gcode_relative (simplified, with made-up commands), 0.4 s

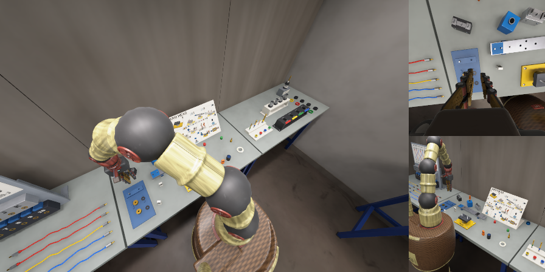R 514 336 1069, 0 -2 -100, -8 -100 2, 18. Base. Camera 41 154 1820, 52 -35 -78, -55 -84 1

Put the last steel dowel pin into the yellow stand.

G91 G1 X20.2 Y68.8 Z-69.5 A-0.3 B0.0 C3.8 S18.5
